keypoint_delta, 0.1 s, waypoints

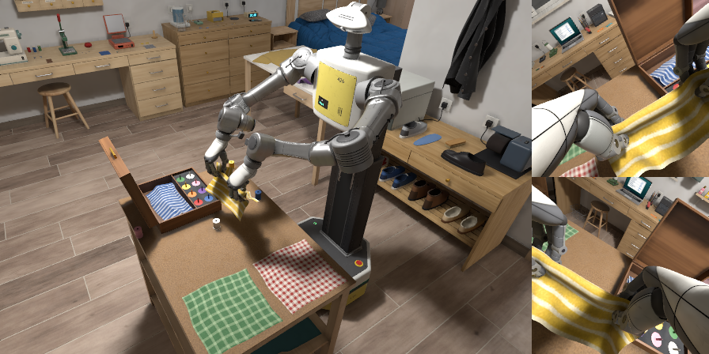R -161 849 1177, 24 97 2, -81 21 -54, 0, tips 19 49 132, 25 62 136, 7 62 135, -11 62 130. L -76 852 1048, 12 97 21, 81 -21 54, 0, tips 18 -47 132, 25 -61 135, 7 -61 135, -11 -56 131. Base. Camera 1054, 1 59 81, 100 -2 0

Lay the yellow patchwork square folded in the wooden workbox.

R501500502502501500495502496t500508497i498491497m500497499r500499500 L501500501498499499498499499t500493498i499509497m499504498r500500501 B534421502
